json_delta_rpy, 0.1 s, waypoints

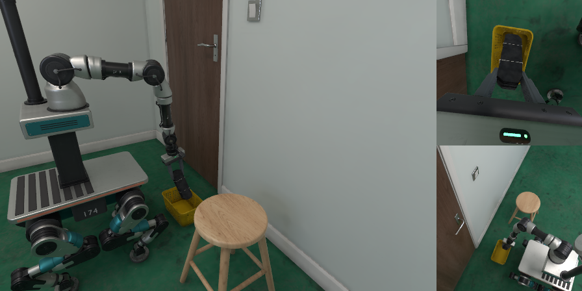R 488 -29 318, 17 10 -98, -98 -5 -17, 57. Camera -41 -1198 1120, 52 74 -43, 82 -57 2

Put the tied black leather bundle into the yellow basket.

{"arm": {"position": {"x": 0.2, "y": 0.1, "z": -52.8}, "rotation": {"roll": -1.2, "pitch": 0.1, "yaw": 0.0}, "grip": 0.37}}
